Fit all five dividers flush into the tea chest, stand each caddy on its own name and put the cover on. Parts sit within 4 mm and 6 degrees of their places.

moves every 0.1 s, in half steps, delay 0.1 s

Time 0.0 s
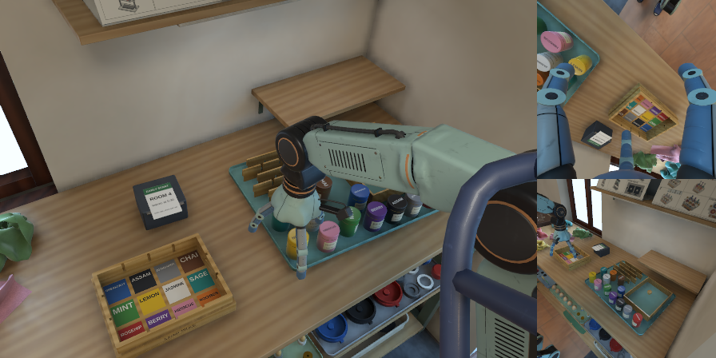C545 R522679388500600500426500433142t500418647i571541647m429541647e572581325

hold
R500502500
Re496488505
R500502500e493476510
R499502502e491468511
Re489468515
Re490468513
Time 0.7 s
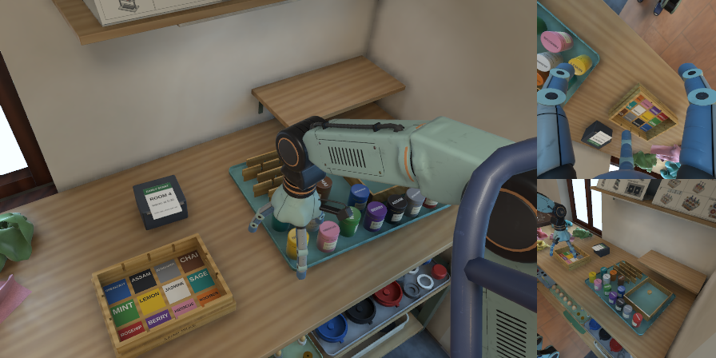C545 R522679388500600500426500433142t500418647i571541647m429541647e570575327

R500498500e491474511
Re495482506
hold
hold
hold
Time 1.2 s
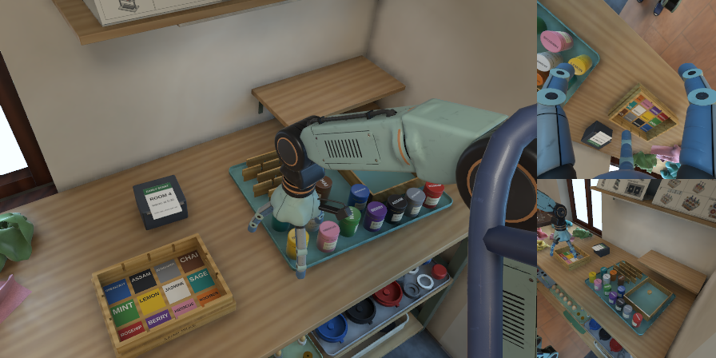C545 R522679388501600499426500433142t500418647i571541647m429541647e569571329

hold
hold
B501499500
B505494500
B511487500
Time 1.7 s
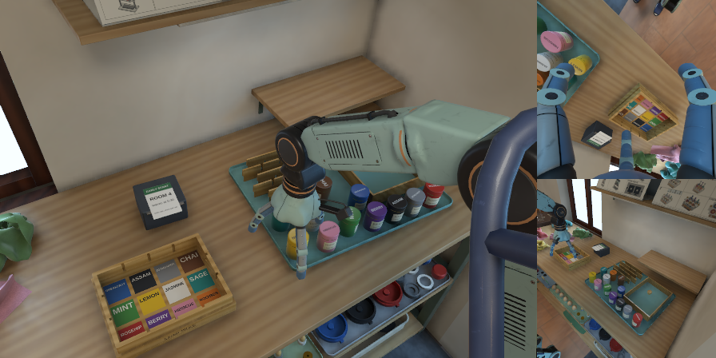C545 R522679388500600500426500433142t500418647i571541647m429541647e569572329

B517479500
B521473500
B524470500
B524470500
B520474500
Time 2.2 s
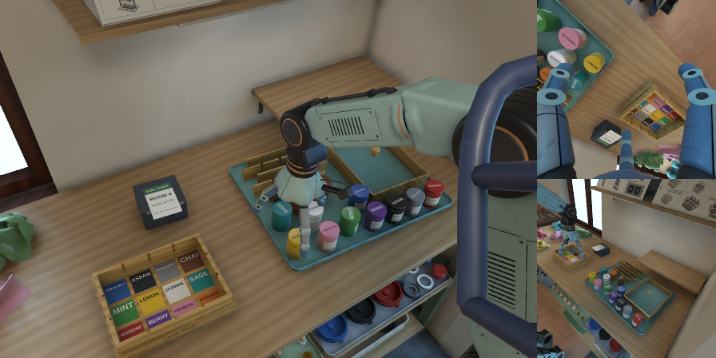C545 R525679405500600500426500433142t500418647i571541647m429541647e572571348

B515480500
B510487500
hold
hold
hold
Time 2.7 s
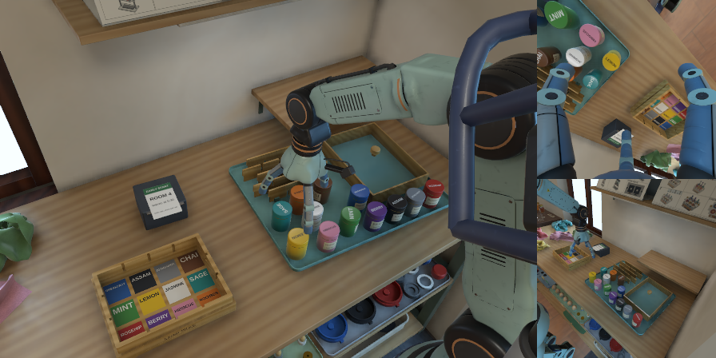C545 R527679415500600499426500433142t500418647i571541647m429541647e574572356

hold
hold
hold
hold
hold
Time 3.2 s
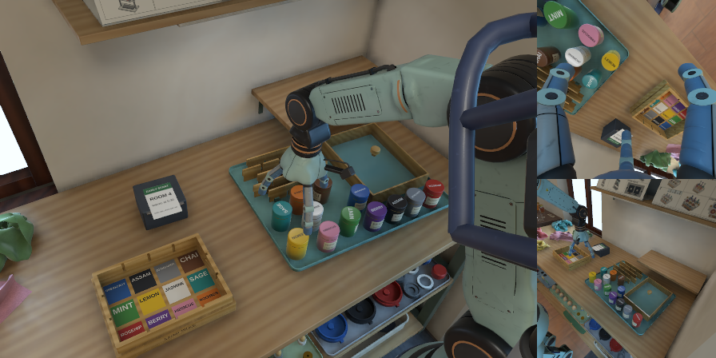C545 R527679414500600500426500433142t500418647i571541647m429541647e574571355

hold
R501500503t500501500i499500500m501500500
R501506512t500512500i490494500m510494500
R502512525500502500500
R503522547502508501500t500511499i491495499m509495499
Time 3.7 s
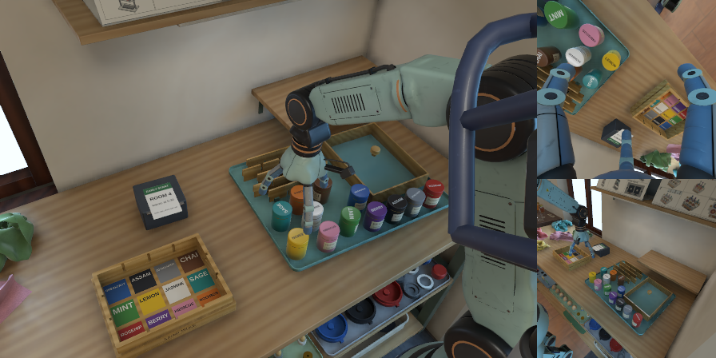C545 R527679415500600500426500433141t500421647i568539647m432539647e574572356

R503532570501516503500t500507499i491495499m509495499
R505540586503522503500t500506500i490495500m510495500
R505544595505528504500t500505500i490494500m510494500
R506546597505530504500t500506500i489494500m511494500
R506546597505530504500t500507500i490494500m510494500
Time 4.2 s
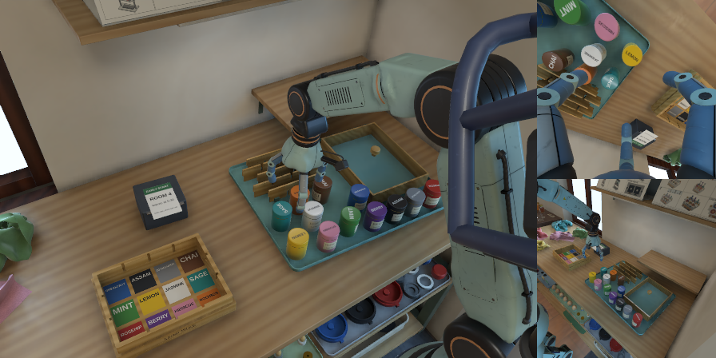C545 R528690436498600501414499449104t500437647i551529647m449529647e568582374

R506546597505530504500t500508500i490494500m510494500
R506544597505530504500t500508500i490494500m510494500
R506544597507530503500t500508500i490494500m510494500
R506546597507530503500t500509500i490494500m510494500
R505548595506530505500t500510500i490494500m510494500
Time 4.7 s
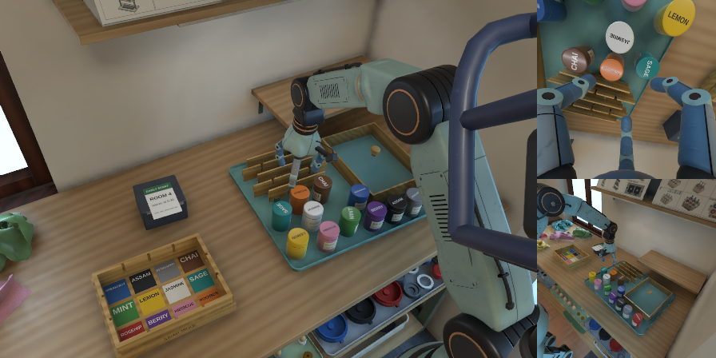C545 R530701460496600505404497472077t500447646i537522647m463522647e565595388

R506552593505530504500t500512500i490494500m510494500
R505558581505528504500t500512500i489494500m511494500
R503564570505524504500t500512500i489494500m511494500
R501560547505518502500t500512500i490494500m510494500
R501554527504512502500t500512500i495497500m505497500
